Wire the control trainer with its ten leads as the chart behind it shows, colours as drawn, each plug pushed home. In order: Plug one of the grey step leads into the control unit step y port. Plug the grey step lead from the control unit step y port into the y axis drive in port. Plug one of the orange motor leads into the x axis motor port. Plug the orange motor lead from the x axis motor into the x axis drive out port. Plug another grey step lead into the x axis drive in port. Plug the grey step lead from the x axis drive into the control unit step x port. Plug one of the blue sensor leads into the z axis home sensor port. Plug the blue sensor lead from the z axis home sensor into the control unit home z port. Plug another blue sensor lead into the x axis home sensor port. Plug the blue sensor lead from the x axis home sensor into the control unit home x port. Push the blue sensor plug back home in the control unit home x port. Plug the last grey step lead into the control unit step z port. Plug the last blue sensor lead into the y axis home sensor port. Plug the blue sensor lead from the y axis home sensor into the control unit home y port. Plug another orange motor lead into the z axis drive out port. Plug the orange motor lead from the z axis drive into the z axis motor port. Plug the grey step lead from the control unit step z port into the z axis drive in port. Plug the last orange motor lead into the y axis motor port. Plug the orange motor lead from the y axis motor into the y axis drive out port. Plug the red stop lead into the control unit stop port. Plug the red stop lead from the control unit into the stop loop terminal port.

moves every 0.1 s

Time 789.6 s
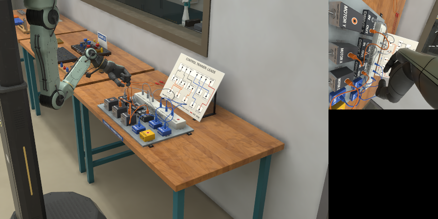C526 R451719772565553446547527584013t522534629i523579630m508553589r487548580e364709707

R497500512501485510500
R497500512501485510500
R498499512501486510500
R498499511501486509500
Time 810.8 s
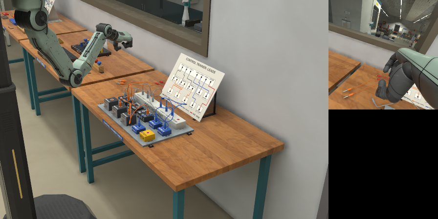C526 R438689852498588547580473553013t522533629i523579631m508552589r487548579e381696745

B475500500
B485500500
hold
hold
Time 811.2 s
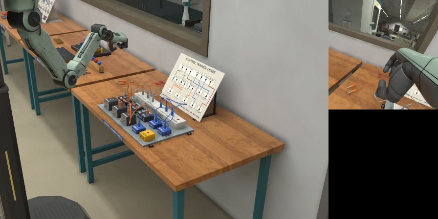C526 R433689849498588547580473553013t522533629i523579631m508552589r487548579e375696741

hold
hold
hold
R499500499
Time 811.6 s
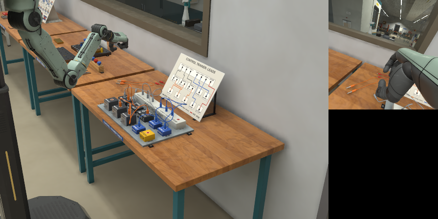C526 R433689849498588547580473553013t522533629i523579631m508552589r487548579e375695741

R500506500e500505500
R501513501e500513500
R500520500e500519500
R500524500e499522498
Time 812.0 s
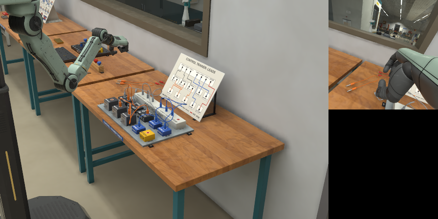C526 R433696849498588547580474553013t522533629i523579631m508552589r487548579e375700741

R500524500e499522498
R500522500e499521499
R500520500e500520500
R500520500e500520500
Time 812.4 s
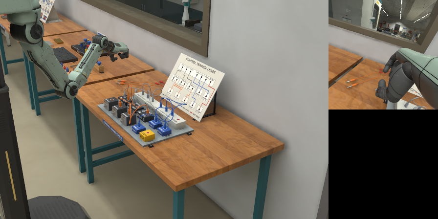C526 R434706850498588547580474553013t522533629i523579631m508552589r487548579e375710741

R500520499e500520500
R500519499e500520500
R500519500e500520500
R500515500e501519502
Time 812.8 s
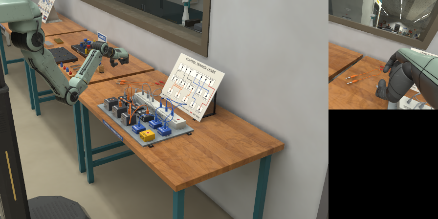C526 R434715849498588547580474553013t522533629i523579631m508552589r487548580e375719741

R500508500e502513503
R500502500
hold
hold
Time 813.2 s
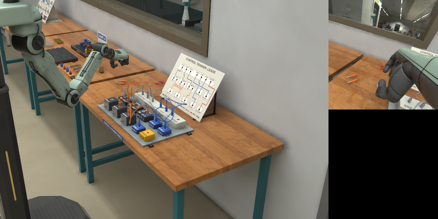C526 R434716849498588547580474553013t522533629i523579631m508552589r487548579e375722741

hold
hold
R502500501500501500500
R504501502500503501500
R508502503501506502500
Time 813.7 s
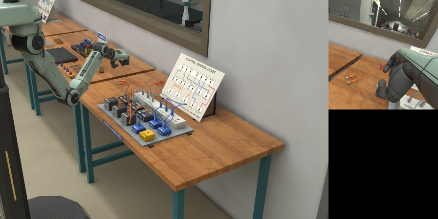C526 R434716850498588547582474552013t522533629i523579631m508552589r487548579e375722742

R511502504501509503500
R514503505501512504500
R517505506501514504500
R519506508502515504500
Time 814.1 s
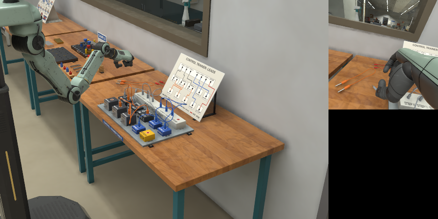C526 R442718853502587549592479534013t522533629i523579631m508552589r487548579e377719745

R520506508502516504500
R520508507501516505500
R519509507501516505500
R517512507502515504500
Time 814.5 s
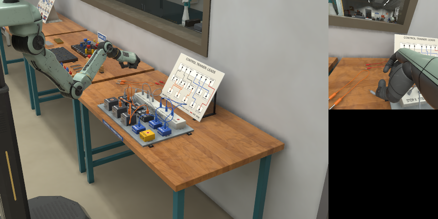C526 R451722856507586550599486510013t522533629i523579631m508552589r487548579e379715752

R515515506502514504500
R512520505501512503500
R509524504500509502500
R506528502500505501500
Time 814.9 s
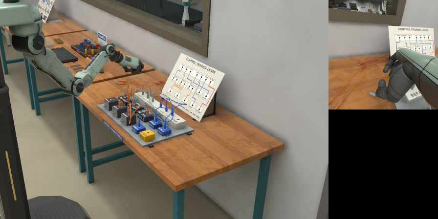C526 R456731859511586550599491494013t522533629i523579631m508552589r487548579e380712755

R504530500501503501500
R501533499
R500533500
R500532500
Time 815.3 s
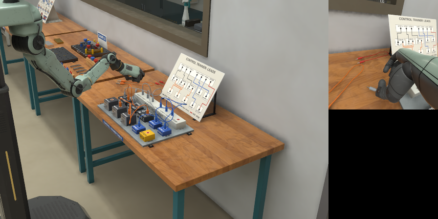C526 R456746859511586550599492493013t522533629i523579631m508552589r487548579e379714754

R500530500
R500527499
R500521499
R500514499
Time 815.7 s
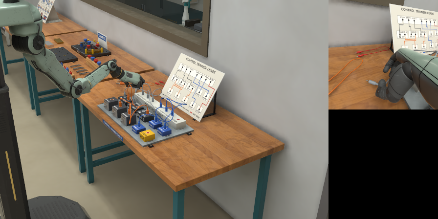C526 R457756858511586550599492493013t522533629i523579631m508552589r487548579e378714753

R499508500
R499504500
R500501500
hold
hold
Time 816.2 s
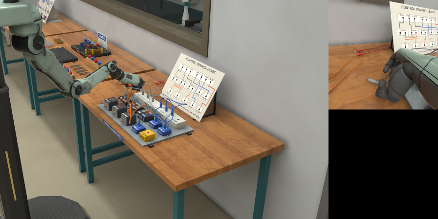C526 R456758858511586550599492493013t522533629i523579631m508552589r487548579e378715753

hold
R500502503t500504500i500497500
R500506506t500503499i500497499
R501511510499501499500t500501500i500498500
R501514513t500499499i500499499
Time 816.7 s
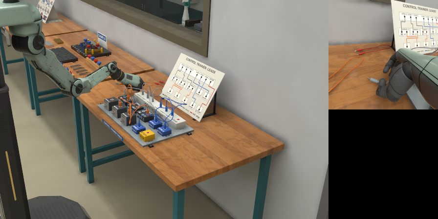C526 R457761861512586550599491492009t522536629i523577631m508552589r487548579e379713755

R501514514500501500500t501503498i501495498m500500498r500500498
R501513510500501500500t501500500i500499500m500500501r500500501
R500511506m500500501r500500501
R500510502t500500501
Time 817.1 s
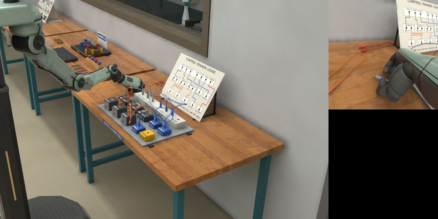C526 R457766865512586549599491491007t523537628i524575630m508552589r487548579e381707761

R500508500
R500505500
R500503500
Rt499500501
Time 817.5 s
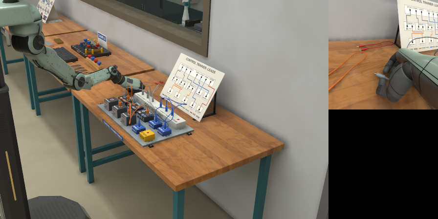C526 R457768866513586550599491491007t523537628i524576631m508552590r487548580e381707762

hold
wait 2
Rt499499501
Rt499500501i500498500
Rt499504500i500495500
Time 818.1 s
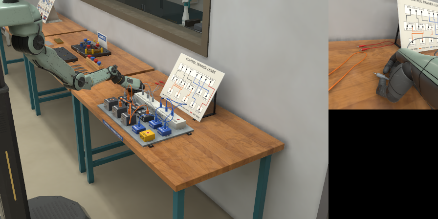C526 R457768866512586550599491491006t523538628i524575631m508552590r487548580e381707762

Ri501495500
Ri501495500
Ri501495500
Rt499502501i500495500
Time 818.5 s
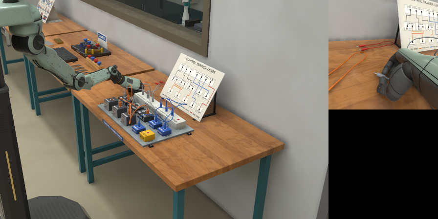C526 R457768866512586550599491491000t523541628i525568631m508552590r487548580e381707762

Rt499499501i500495500
Rt499501500i500498499m500500499r500500499
Rt500504498i501495497m500500497r500500496
R500503499m500500496
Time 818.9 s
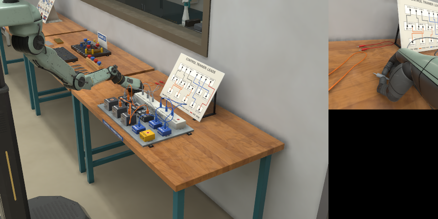C526 R457768866513586550599491491000t523541628i525566631m508552588r487548578e381707762

Rt500504499m500500496r500500496
Rm500500496r500500497
Rm500500496r500500497
Rm500500496r500500497
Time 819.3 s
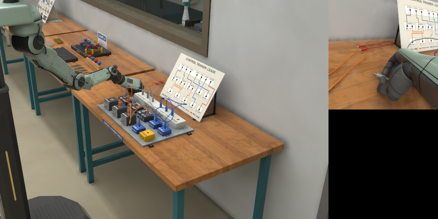C526 R457768866513586550599491491000t523542628i525566631m508552582r487549573e381707762

Rm500500496r500501497
Rt500505499i501495498m500501497
R500501499t500508497i501492496r500501498
R500499499t501511495i502489494m500501498r500501498
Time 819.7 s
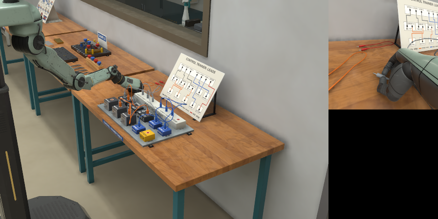C526 R457768866512586550599491491000t523542628i525566631m508553579r487550570e381707761

R501497500t501511495r500501498
R501494500t501508497i502492496m500501498r500501498
R500491500t500505498i501494497m500501498r500501498
R499490499
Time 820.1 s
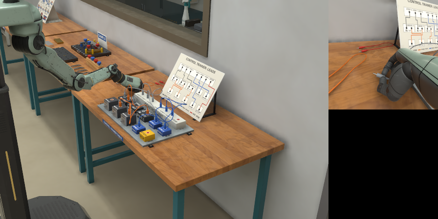C526 R457766866513586550599491491000t523542629i525566631m508554576r486551568e381707761

R499490500
R500491500
R501492500
R500494500
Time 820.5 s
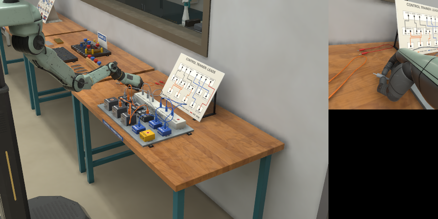C526 R457762866513586550599491491000t522542629i525566631m508554576r486551567e380708760

R500496500
hold
hold
hold
hold
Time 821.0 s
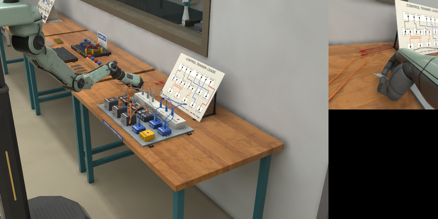C526 R457761866513586550599491491000t522542629i525566631m508554576r486551567e380708760

R500495500t500506497
R500490500t501508497i502492496
R500482500
R500474500
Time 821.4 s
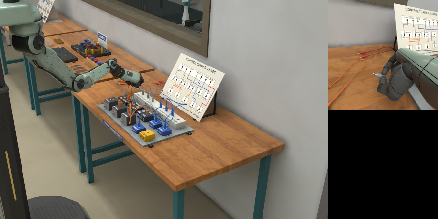C526 R457755866513586550599491491000t522542629i526566631m508554576r486551567e380709760

R500465500
R500459500
R501455497t501509495i501490494
R502455492t501511494i501489493
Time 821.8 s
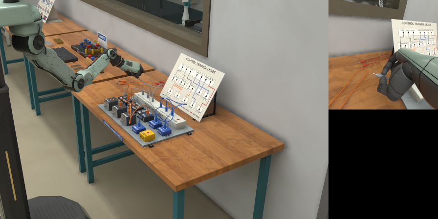C526 R457737865513586550599491491000t522542629i525566631m508554576r486551567e380708760

R503456485t502513493i502488492
R504459477t502514493i503486492
R506463468t502515492i503485490
R507469461499500500500t502516492i503484490
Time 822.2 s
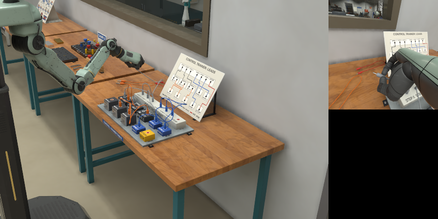C526 R459720853513586550599490491000t523543629i525566631m508554576r486551567e382710757

R507476457497498499500
R508481456494496497500
R508486458492494495500
R507490461490492493500
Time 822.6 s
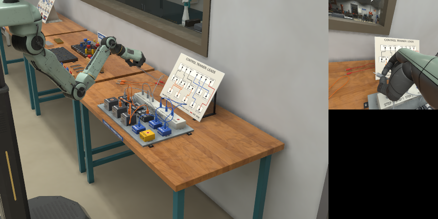C526 R463712834515589543599484499000t522543629i525566631m508554576r486551567e383715749

R506493466488491492500
R506495469487491492500
R506496472487491492500
R505497473487491492500
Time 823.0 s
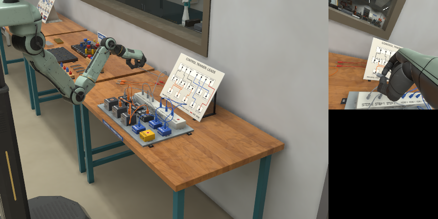C526 R465710820522593528595473517000t522543629i525566631m508554576r486551567e383719743

R504497475487490492500
R504498476487490491500
R504499477487491491500
R503499478487491492500
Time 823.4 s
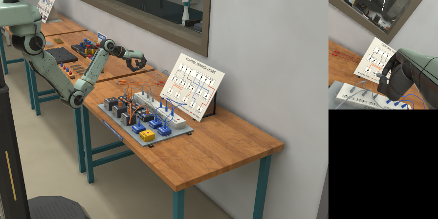C526 R468709809531594514586466537000t522543629i525566631m508554576r486551567e382721738

R503500478487490492500
R504500479487490492500
R504500480488491492500
R503501480488491491500
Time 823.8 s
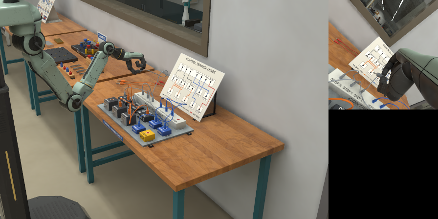C526 R470709799542591502575464556000t522543629i525566631m508554576r486551567e381724733

R502502481487490491500
R503502481487490492500
R503502481488491492500
R503503481488491492500
